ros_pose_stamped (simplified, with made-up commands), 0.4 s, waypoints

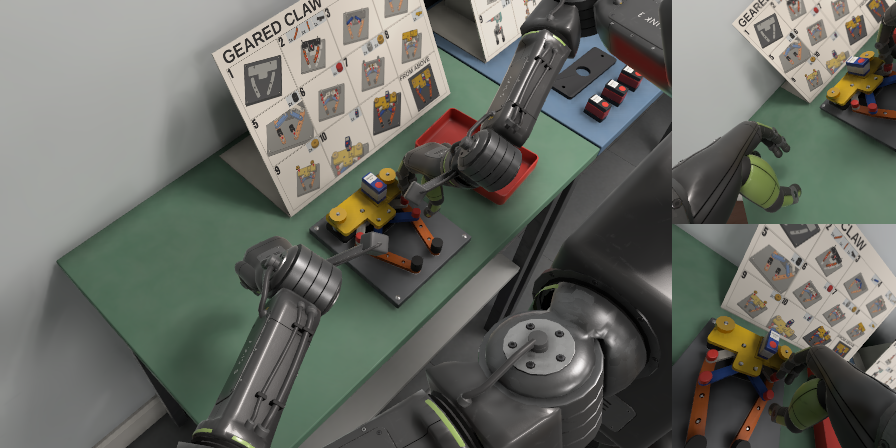R 377 -56 60, -1 -1 -100, 97 -25 0, 35, tips 15 22 124, 24 72 125, 6 72 125, -10 40 66, -21 39 59. L 379 230 111, -2 -1 -100, -97 26 1, 47, tips 15 -16 124, 24 -78 126, 6 -77 125, -10 -40 66, -22 -39 59. Base. Camera 16 492 915, 40 -40 -82, -70 -71 0
right_pose: {position: {x: 0.3768, y: -0.0557, z: 0.0600}, orientation: {x: 0.790, y: 0.613, z: -0.004, w: 0.000}}
right_gripper: {position: 0.0347}
right_thumb: {thumb_x: 0.0150, thumb_y: 0.0221, thumb_z: 0.1241}
right_index: {index_x: 0.0241, index_y: 0.0718, index_z: 0.1254}
right_middle: {middle_x: 0.0063, middle_y: 0.0718, middle_z: 0.1251}
right_ring: {ring_x: -0.0096, ring_y: 0.0401, ring_z: 0.0658}
right_little: {little_x: -0.0210, little_y: 0.0393, little_z: 0.0593}
left_pose: {position: {x: 0.3791, y: 0.2296, z: 0.1111}, orientation: {x: 0.610, y: -0.793, z: -0.001, w: 0.009}}
left_gripper: {position: 0.0468}
left_thumb: {thumb_x: 0.0150, thumb_y: -0.0158, thumb_z: 0.1241}
left_index: {index_x: 0.0235, index_y: -0.0777, index_z: 0.1256}
left_middle: {middle_x: 0.0063, middle_y: -0.0775, middle_z: 0.1252}
left_ring: {ring_x: -0.0098, ring_y: -0.0399, ring_z: 0.0656}
left_little: {little_x: -0.0216, little_y: -0.0391, little_z: 0.0593}
base: {forward: 0.0000, left: 0.0000, turn_left: 0.000}

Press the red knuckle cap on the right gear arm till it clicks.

right_pose: {position: {x: 0.3766, y: -0.0562, z: 0.0521}, orientation: {x: 0.790, y: 0.613, z: -0.003, w: 0.000}}
right_thumb: {thumb_x: 0.0150, thumb_y: 0.0216, thumb_z: 0.1243}
right_index: {index_x: 0.0242, index_y: 0.0723, index_z: 0.1250}
right_middle: {middle_x: 0.0058, middle_y: 0.0720, middle_z: 0.1247}
right_ring: {ring_x: -0.0097, ring_y: 0.0400, ring_z: 0.0657}
right_little: {little_x: -0.0216, little_y: 0.0393, little_z: 0.0595}
left_pose: {position: {x: 0.3791, y: 0.2295, z: 0.1112}, orientation: {x: 0.610, y: -0.793, z: -0.001, w: 0.009}}
left_gripper: {position: 0.0466}
left_thumb: {thumb_x: 0.0151, thumb_y: -0.0159, thumb_z: 0.1242}
left_index: {index_x: 0.0235, index_y: -0.0783, index_z: 0.1257}
left_middle: {middle_x: 0.0063, middle_y: -0.0779, middle_z: 0.1252}
left_ring: {ring_x: -0.0098, ring_y: -0.0399, ring_z: 0.0658}
left_little: {little_x: -0.0212, little_y: -0.0391, little_z: 0.0586}
base: {forward: -0.0001, left: -0.0002, turn_left: 0.000}
